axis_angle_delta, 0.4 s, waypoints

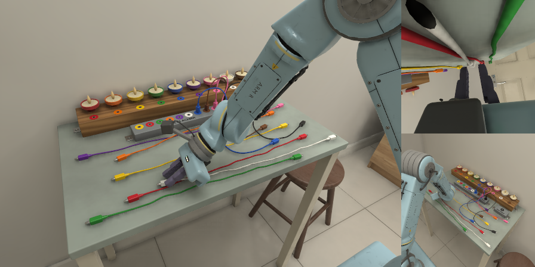R 489 288 815, 14 75 -64, -98 18 0, 18. Base. Camera 91 419 1244, 71 -38 -60, -45 -89 2

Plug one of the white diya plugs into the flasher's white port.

position: 0.1 0.4 -0.9
base: 0.0 0.0 0.0
